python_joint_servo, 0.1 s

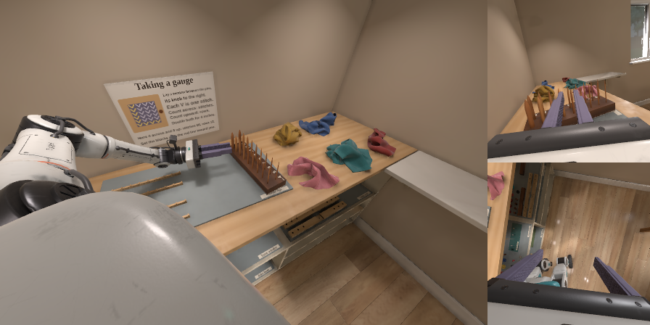R joints 6 114 34 135 -50 91 -109, 274 -280 331, 15 3 -99, -29 -95 -8, 128. L joints 20 86 -66 77 42 61 -145, 492 473 148, 84 -55 1, -55 -84 0, 24. Torso joints 389. Base. Head 42 41. Camera 132 57 546, 56 51 -66, 67 -74 0
right.servo_j([0.107, 1.993, 0.588, 2.348, -0.876, 1.593, -1.903])
right.gripper.move(0.128)
left.servo_j([0.353, 1.497, -1.148, 1.352, 0.738, 1.058, -2.532])
left.gripper.move(0.024)
torso.move(0.389)
base.move(0.000, 0.000, 0.000)
head.move(0.740, 0.719)

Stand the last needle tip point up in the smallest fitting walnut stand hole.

right.servo_j([0.106, 1.994, 0.589, 2.347, -0.876, 1.592, -1.903])
left.servo_j([0.343, 1.593, -1.138, 1.510, 0.797, 1.009, -2.580])
left.gripper.move(0.056)
head.move(0.738, 0.720)
